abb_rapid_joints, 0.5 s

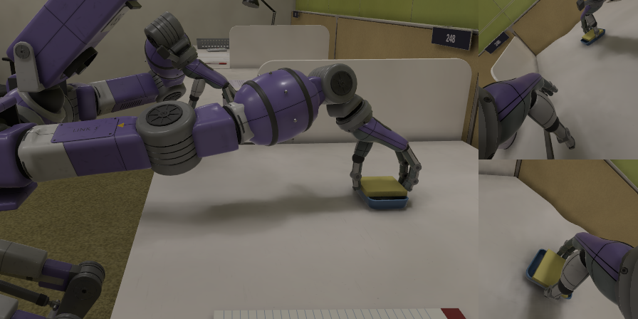R joints 140 12 -69 33 61 -68 21, 832 -150 35, 5 0 -100, 100 0 5, 73, tips 16 2 124, 21 91 125, 4 91 125, -13 89 122. L joints 135 41 -51 125 73 -114 71, 517 123 99, 0 0 -100, -100 0 0, 96, tips 15 12 123, 21 -106 124, 4 -106 125, -13 -107 122. Torso joints 112. Camera 507 -943 361, 7 94 -33, 100 -7 0
T_ROB_R: MoveAbsJ [139.7,12.3,-69.5,33.4,60.7,-68.4,20.7], vmax, fine, tool0;
T_ROB_R: g_MoveTo 73.5;
T_ROB_R: Set_thumb [15.7,2.2,124.1];
T_ROB_R: Set_index [20.9,90.5,125.4];
T_ROB_R: Set_middle [3.7,90.8,125.4];
T_ROB_R: Set_ring [-12.5,89.3,121.6];
T_ROB_L: MoveAbsJ [134.9,41.0,-51.4,124.7,73.0,-114.4,70.7], vmax, fine, tool0;
T_ROB_L: g_MoveTo 96.0;
T_ROB_L: Set_thumb [15.1,12.0,123.1];
T_ROB_L: Set_index [21.1,-105.7,124.2];
T_ROB_L: Set_middle [4.0,-106.2,125.3];
T_ROB_L: Set_ring [-12.5,-106.9,121.6];
Set_torso [111.5];

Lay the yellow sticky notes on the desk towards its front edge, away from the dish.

T_ROB_R: MoveAbsJ [140.3,13.2,-69.3,35.5,60.5,-69.9,21.6], vmax, fine, tool0;
T_ROB_R: g_MoveTo 56.3;
T_ROB_R: Set_thumb [15.7,24.8,123.7];
T_ROB_R: Set_index [20.9,80.4,126.0];
T_ROB_R: Set_middle [3.9,83.8,124.5];
T_ROB_R: Set_ring [-12.4,87.8,121.6];
